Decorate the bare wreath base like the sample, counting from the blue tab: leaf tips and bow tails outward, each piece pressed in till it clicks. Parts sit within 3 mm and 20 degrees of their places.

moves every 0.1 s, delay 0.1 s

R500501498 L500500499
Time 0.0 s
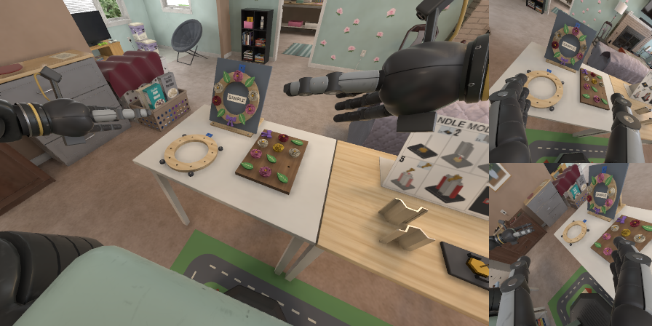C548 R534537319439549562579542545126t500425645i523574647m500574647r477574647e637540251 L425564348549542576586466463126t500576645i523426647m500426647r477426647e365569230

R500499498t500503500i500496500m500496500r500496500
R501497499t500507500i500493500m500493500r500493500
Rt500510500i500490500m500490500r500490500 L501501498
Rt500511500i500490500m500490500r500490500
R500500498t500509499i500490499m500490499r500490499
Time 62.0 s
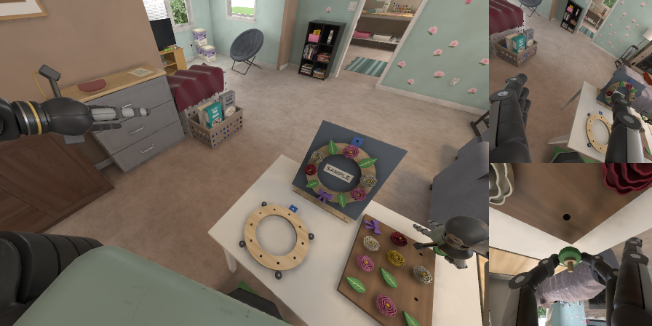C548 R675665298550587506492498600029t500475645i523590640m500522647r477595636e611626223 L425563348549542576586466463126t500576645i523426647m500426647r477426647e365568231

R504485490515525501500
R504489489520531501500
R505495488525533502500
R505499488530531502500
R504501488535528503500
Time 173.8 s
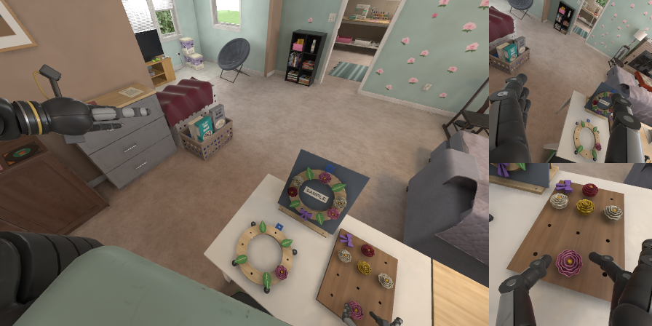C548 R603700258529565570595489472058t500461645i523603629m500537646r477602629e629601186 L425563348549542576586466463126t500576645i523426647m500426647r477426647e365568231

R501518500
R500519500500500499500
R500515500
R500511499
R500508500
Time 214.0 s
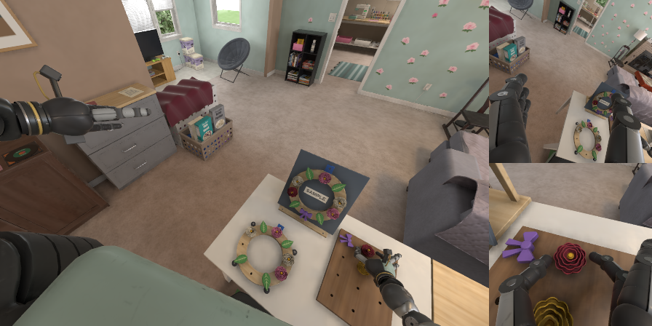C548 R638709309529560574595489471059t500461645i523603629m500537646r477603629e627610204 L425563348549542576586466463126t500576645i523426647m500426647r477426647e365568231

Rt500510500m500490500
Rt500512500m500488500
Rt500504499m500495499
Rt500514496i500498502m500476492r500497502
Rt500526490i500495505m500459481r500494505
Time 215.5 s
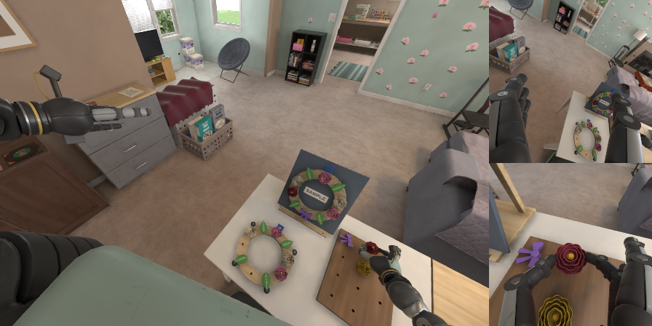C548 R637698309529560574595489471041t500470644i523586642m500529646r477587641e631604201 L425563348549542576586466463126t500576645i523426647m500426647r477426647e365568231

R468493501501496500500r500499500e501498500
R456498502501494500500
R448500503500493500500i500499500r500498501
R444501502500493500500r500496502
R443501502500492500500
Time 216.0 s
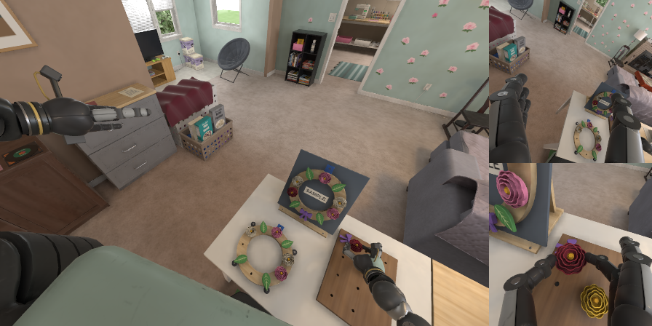C548 R616695310522560577598489481041t500470644i523581644m500529646r477584642e630605201 L425563348549542576586466463126t500576645i523426647m500426647r477426647e365569231

R442501502500492500500i500498501e489516505
R443501503501493500500i500497501r500497501e488517507
R444501503501493500500
R444500503500492500500
R443500502500492500500r500498501
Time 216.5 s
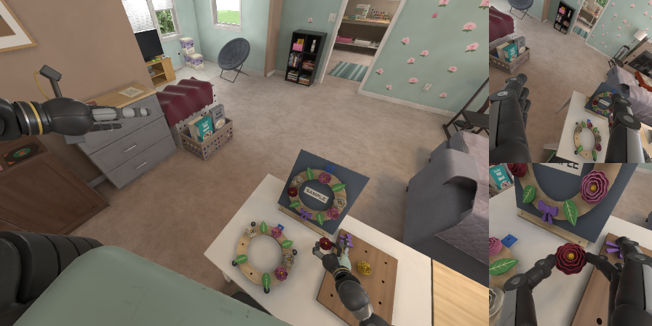C548 R585695312511560579599489495041t500470644i523578645m500529646r477579645e623615203 L425563348549542576586466463126t500576645i523426647m500426647r477426647e365568231

R443501502501492500500e480520509
R444501502501492500500e479520511
R444501503500492500500e477520511
R444501502500493500500e475519511
R444501502500493500500e473518512
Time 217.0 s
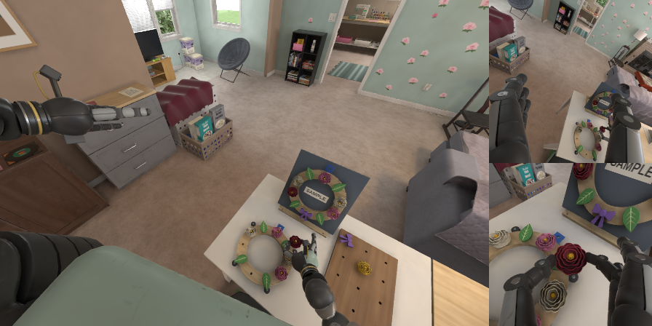C548 R553695313499560580599489510041t500470644i523578645m500529646r477578645e611627208 L425563348549542576586466463126t500576645i523426647m500426647r477426647e365568231

R443500503500492500500e472518513
R445500503500492500500e472516513
R443500502500492501500e470515514
R444501502500493501500e469514514
R447501502500493500500e469512514
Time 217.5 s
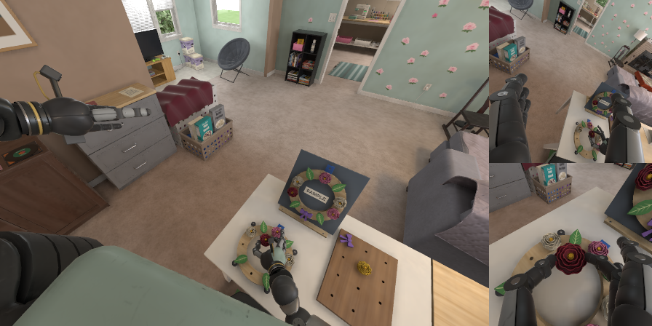C548 R522695315488560579597489524041t500470644i523578645m500529646r477577645e595636215 L425563348549542576586466463126t500576645i523426647m500426647r477426647e365568231

R451501502500493500500e471510513
R462504501500495500500e477507511
R476510500500496500500e484504507
R489514500e490502503
R496517499e494501502
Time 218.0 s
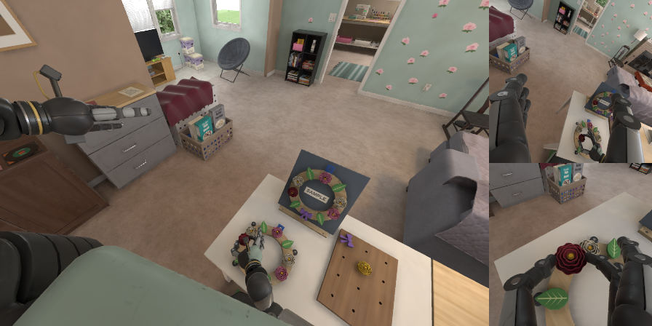C548 R502697316481560578594488533041t500470644i523578645m500529646r477577645e582641221 L425563348549542576586466463126t500576645i523426647m500426647r477426647e366568231

R500516498
R501512499
R500508499
R500504499
R501503499
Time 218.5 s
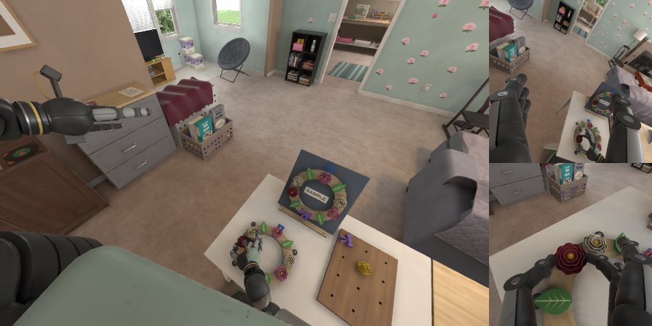C548 R501704316480560578594488533041t500470644i523578645m500529646r477577645e579642221 L425563348549542576586466463126t500576645i523426647m500426647r477426647e365568231

hold
hold
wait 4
R502501499
hold
hold
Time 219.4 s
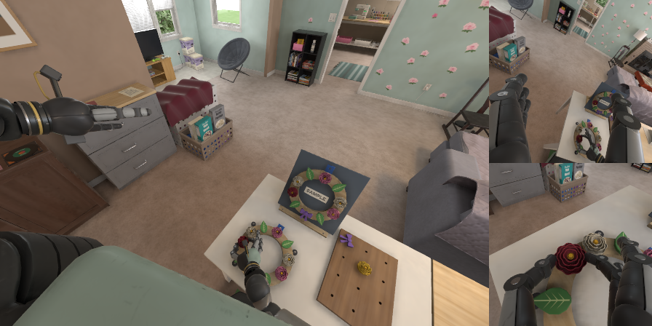C548 R501704315480560578594488533041t500470644i523578645m500529646r477577645e579642221 L425563348549542576586466463126t500576645i523426647m500426647r477426647e365568231

R500500500
hold
R500503500
R501506501
R501507501
R501507500
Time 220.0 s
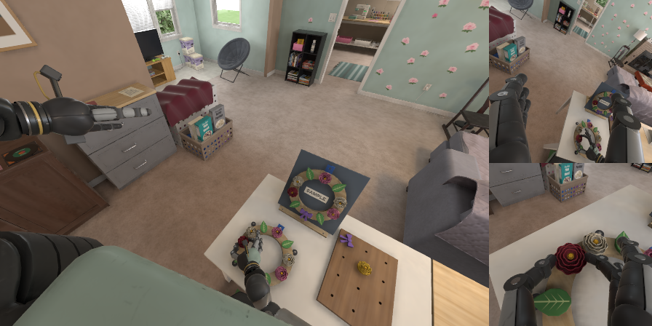C548 R501705316480560578594488533041t500470644i523578645m500529646r477577645e578642221 L425563348549542576586466463126t500576645i523426647m500426647r477426647e365568231

R500507499
R500506499
hold
hold
hold
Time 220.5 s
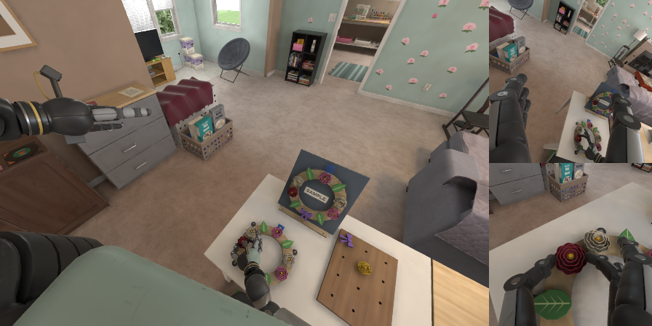C548 R501708316480560578594488533041t500470644i523578645m500529646r477577645e577642221 L425563348549542576586466463126t500576645i523426647m500426647r477426647e365568231

R501501499
hold
hold
R501502499
R501506499
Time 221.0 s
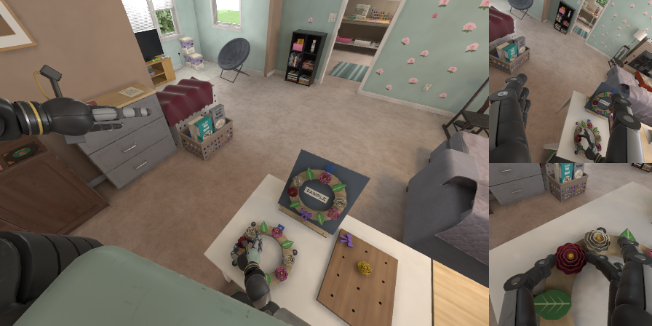C548 R501708316480560578594489533041t500470644i523578645m500529646r477577645e577642221 L425563348549542576586466463126t500576645i523426647m500426647r477426647e365568231

R501511499
R501513499
R501515498
R502516498
hold
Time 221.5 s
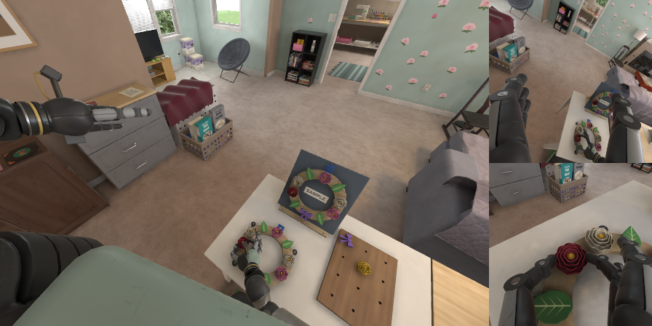C548 R501710317480558579594489532041t500471644i523578645m500529646r477577645e575642222 L425563348549542576586466463126t500576645i523426647m500426647r477426647e365569232

R502510498e502500503
R502505498
R502500498
R502497498
R502496499
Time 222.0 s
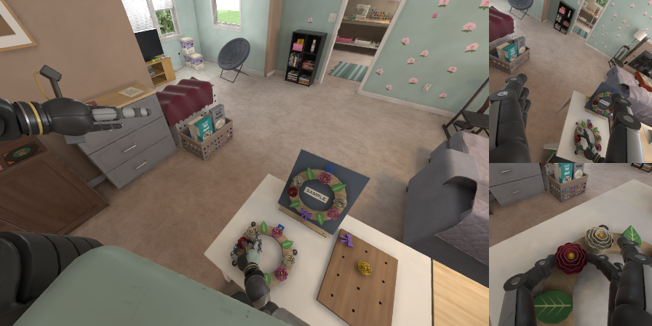C548 R501710316480560578594489533041t500470644i523578645m500529646r477577645e576642222 L425563348549542576586466463126t500576645i523426647m500426647r477426647e365568231

R502496499
hold
hold
hold
R501501499t500517495m500473491
R501502499t500501500m500499500
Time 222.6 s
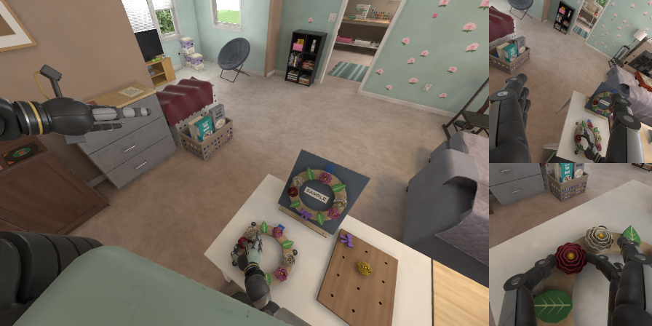C548 R501709316480560577594489533041t500470644i523578645m500529646r477577645e577642221 L425563348549542576586466463126t500576645i523426647m500426647r477426647e365568231

R501502499t500499500m500501500
hold
R501501499t500500499
Rm500501500
Rt500498500m500503500
Rt500498500
R500500499m500502500
R500495499t500495500i500509495m500504500r500509495
